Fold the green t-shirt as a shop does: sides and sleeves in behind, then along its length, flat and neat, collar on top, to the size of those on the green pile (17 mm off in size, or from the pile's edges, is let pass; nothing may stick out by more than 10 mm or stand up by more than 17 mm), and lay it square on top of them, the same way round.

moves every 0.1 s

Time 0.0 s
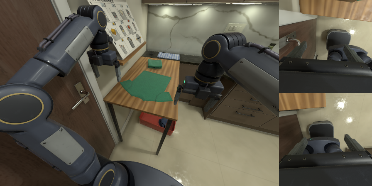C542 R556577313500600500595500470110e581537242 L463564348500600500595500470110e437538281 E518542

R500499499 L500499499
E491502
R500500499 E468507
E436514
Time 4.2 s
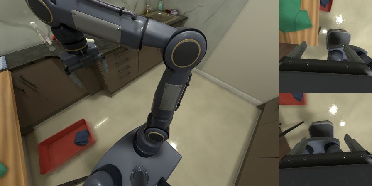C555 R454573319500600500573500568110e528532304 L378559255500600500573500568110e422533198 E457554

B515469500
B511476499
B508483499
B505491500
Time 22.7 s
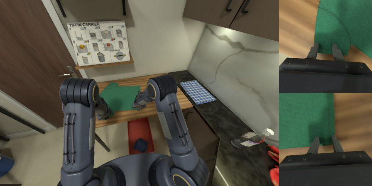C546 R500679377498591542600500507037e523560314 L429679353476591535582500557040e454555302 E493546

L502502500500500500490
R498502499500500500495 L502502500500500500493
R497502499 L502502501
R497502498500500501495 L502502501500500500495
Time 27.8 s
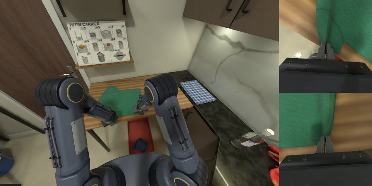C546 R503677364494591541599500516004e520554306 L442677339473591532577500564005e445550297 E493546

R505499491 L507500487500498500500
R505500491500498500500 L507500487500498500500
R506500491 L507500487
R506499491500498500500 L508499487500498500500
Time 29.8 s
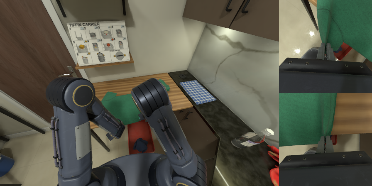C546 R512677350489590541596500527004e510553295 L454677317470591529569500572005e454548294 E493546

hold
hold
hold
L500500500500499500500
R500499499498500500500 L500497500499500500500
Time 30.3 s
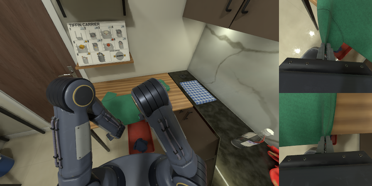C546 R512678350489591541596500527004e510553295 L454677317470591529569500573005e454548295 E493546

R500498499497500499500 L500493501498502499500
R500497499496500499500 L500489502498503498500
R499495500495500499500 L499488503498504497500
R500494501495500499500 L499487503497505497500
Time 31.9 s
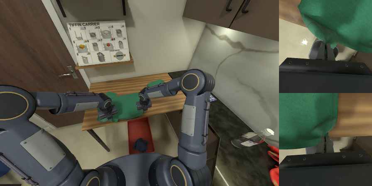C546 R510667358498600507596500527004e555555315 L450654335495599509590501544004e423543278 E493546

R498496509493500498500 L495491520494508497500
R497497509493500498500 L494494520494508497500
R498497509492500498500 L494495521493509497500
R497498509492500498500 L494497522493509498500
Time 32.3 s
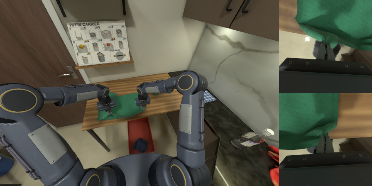C546 R508666362501600495596500526004e554561320 L447651344500600499595500532004e420548285 E493546

R497499509493500498500 L494499521493508498500
R498500509493500498500 L494502521493508498500
R498500509492500498500 L495503521494508499500
R498502509492499498500 L495505520494508499500
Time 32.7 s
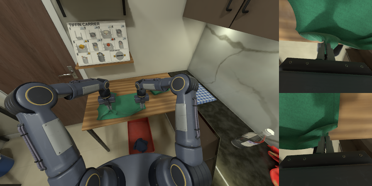C546 R507666366504599483596500526004e551567325 L445653354502599488598501520004e419555295 E493546

R498502508493499498500 L495507519493508499500
R498503507493500498500 L495509518493507499500
R498504507493500498500 L495511517494507499500
R498505507493500498500 L495512515494508500500
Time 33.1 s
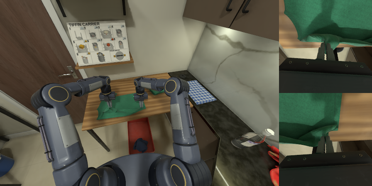C546 R506668370507596473596501527004e546575330 L442657362502597477600500509004e421566305 E493546

R498504506494500498500 L496512514494507500500
R499505505494500498500 L497513513494507500500
R499505505494500498500 L497514512494507500500
R499506504494500498500 L498514510494507501500
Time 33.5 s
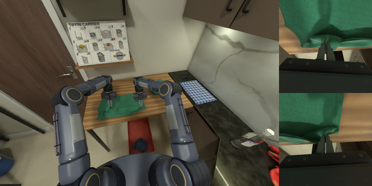C546 R505670373510593464596500526004e541584334 L441663368499595468600500498004e424577314 E493546

R499506503494500498500 L498514509495506501500
R499506502494500498500 L498514507495506501500
R500505502495500499500 L498513506495506500500
R500505502496499499500 L499512505496505500500
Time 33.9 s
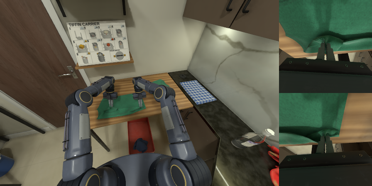C546 R505673374512589456597500526004e537593336 L440669371496592461599500489004e429588321 E493546

R500504501496500499500 L500512504496505501500
R500504500496500498500 L500512503496505501500
R501504500496500499500 L499510502496504501500
R500503499497500499500 L499507501498503501500
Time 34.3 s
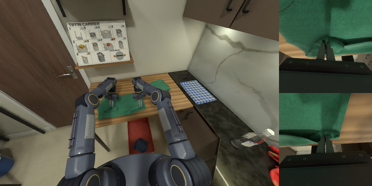C546 R505675375513586450597500526004e533601337 L439674373492589456598501482004e434597324 E493546

hold
hold
hold
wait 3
R501500498
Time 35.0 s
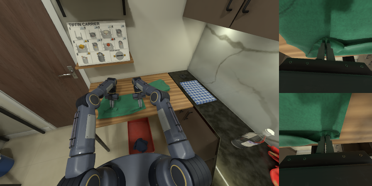C546 R505675375514586450597500526004e532603337 L439675373491589456598501482004e434598325 E493546

hold
hold
hold
R501497497 L501495496500497501500
R501496496 L501490494499494503500
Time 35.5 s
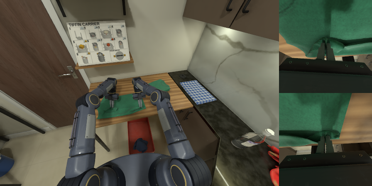C546 R505675374514586450597500526004e532602337 L440674373491589456599501484004e434597324 E493546

R501495496 L502487493499493504500
R502494495 L503486492500492505500
R502494494 L503485491500490506500
R502494494 L503485489500489506500
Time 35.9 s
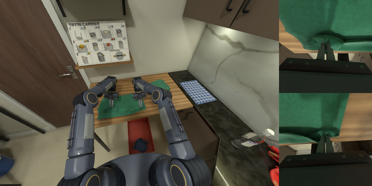C546 R505673373514586450597500526004e534598337 L440668370490588454600509496004e434592323 E493546

R502494493 L503484488500489506500
R502493493 L503484487500488506500
R502494492500499501500 L504485486499488506500
R502495492 L504485485499487507500e496488494
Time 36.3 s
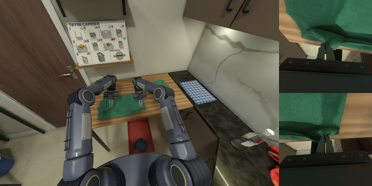C546 R506671370514586450596500527004e536594336 L442662365491587452597518514004e433584320 E493546

R503495491 L505486483500487507500
R503495491 L505487483500487507500
R503496490e508495500 L505488483499488507500
R502497491 L505489482499488506500
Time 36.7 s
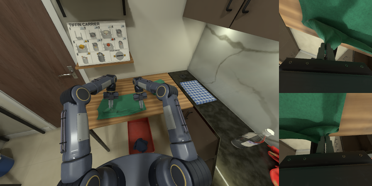C546 R507669367514586450596500527004e540589335 L444657358491586450590529532004e432577316 E493546

R502497491 L505491482500489506500
R503497491 L504492483500489506500
R503498491 L505493484499490505500
R502499492 L505494485499491505500
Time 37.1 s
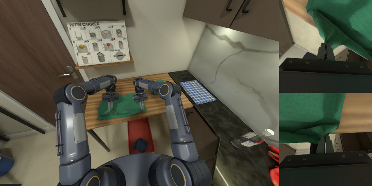C546 R508668363513586450596501527004e542586334 L446653351492585448581536546004e431571313 E493546

R502499493 L504495486500492504500
R502499493 L503497488500493503500
L502498493500496502500
L501499497
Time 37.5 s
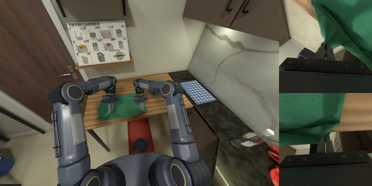C546 R508668361513586450596501527004e543584334 L447652347493584447574540553004e431567310 E493546

hold
hold
hold
hold
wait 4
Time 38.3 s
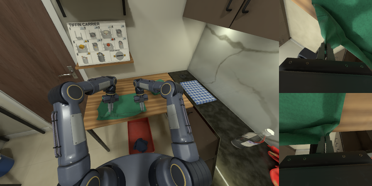C546 R508668361513586450596501527004e543584334 L447652346493584447574540553004e431567310 E493546

R501499498501500500500 L500499496501500501500
R501499497502500500500 L501499493503500501500
R501499496502500500500 L501499491505500501500
R501500496502500501500 L500500490505500501500
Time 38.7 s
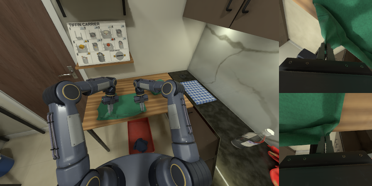C546 R509668360513587452596500527004e544582333 L447652344491587451574539555004e430564308 E493546

R502500496503500501500 L500501490505500502500
R502500497503500501500 L501501489506500502500
R501500496503500501500 L501501488506500502500
R501501495504500501500 L500502488507500502500
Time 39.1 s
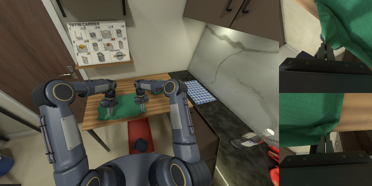C546 R509669359512589456596500527004e546579332 L447653339489590459573536558004e430558302 E493546

R501501496504500501500 L500503488507500502500
R502501496503500501500 L500503487507500502500
R502501496503500501500 L500504487506500502500
R501501495503500501500 L500505487506500501500
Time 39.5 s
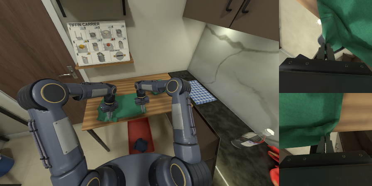C546 R510669358511591461596500527004e548576330 L447655334486594468572532562004e429553297 E493546

R501502496503500501500 L500505488506500501500
R502502496503500500500 L500505488506500502500
R502502496503500500500 L501505490506500502500
R501501497503499501500 L501505490505500501500
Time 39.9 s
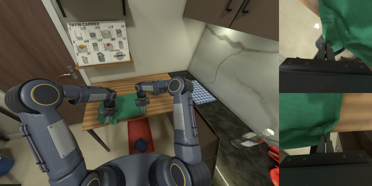C546 R510671356510593465596500527004e550574329 L447658330484596477571528564004e429549292 E493546

R501501497503500501500 L500505491504500501500
R501501497 L500504493504499501500
R501501498501500500500 L500502496
R500500499
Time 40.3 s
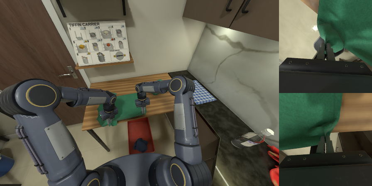C546 R510671356509594467596500527004e551572328 L447660328483597480571526566004e429548290 E493546

hold
hold
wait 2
R500499500499500500500 L499497502499500500500
R500498501498500499500 L498496506497501500500
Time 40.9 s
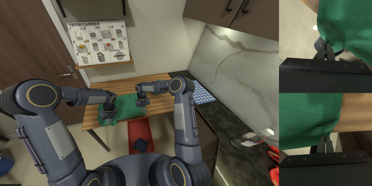C546 R510671356509594466596500526004e550573329 L447659329483596479571526566004e429548290 E493546

R499497502497500499500 L498495508496501499500
R499497503497500499500 L498495508495500498500
R499497503497499499500 L497495509494500498500
R499498503496499499500 L496496511494500499500
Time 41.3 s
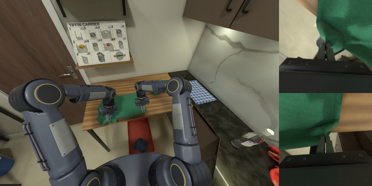C546 R510670358511592462596500527004e549575330 L446657333485595471572530563004e429551294 E493546

R499498503496500499500 L496496512494500499500
R499497503496500499500 L496497512494500498500
R499498504495500499500 L497498513493500498500
R499498504495500499500 L496499513493500498500
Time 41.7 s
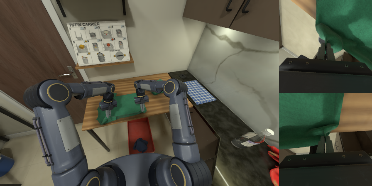C546 R509669360512588455596500527004e546579332 L444656339488592462573534560004e429556300 E493546

R499499504495500499500 L496500514493500498500
R499499504496500498500 L496501513493500499500
R499500504496500498500 L496503513492500499500e499523519
R499501504495500499500 L496504513493500498500
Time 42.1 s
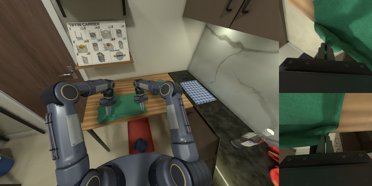C546 R509669362514585449596500527004e543585334 L442657345490587452574539555004e429564307 E493546

R499501504495500499500 L496505513493500498500
R500501504496500499500 L496506512493500498500
R499501503496499499500 L496507511494500498500
R499501502496499499500 L497507511494500499500
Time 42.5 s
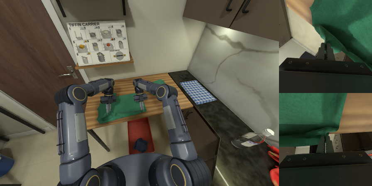C546 R508670364516581443596500527004e539591336 L440660351493582443575542551004e429574314 E493546

R499501502497500499500 L497506511494500499500
R500502503497500499500 L497507510495500499500
R500502502497500499500 L497506507496500499500
R500501501498500499500 L498505505497501499500
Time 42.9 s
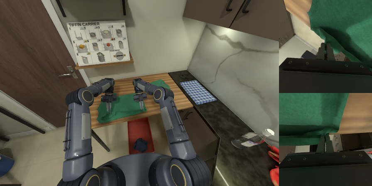C546 R508671365517578440596500527004e536597337 L439663355495577437576544548004e432585320 E493546

R500500500 L499503503
L500501500499500500500
hold
hold
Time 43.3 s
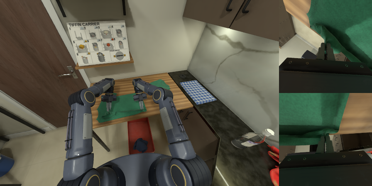C546 R508671366517578439596500527004e535599337 L439664356495576436576545547004e432588321 E493546

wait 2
R500500500 L500500501
R500500501 L499500503
R500501501 L498501505
R500501501 L498501505
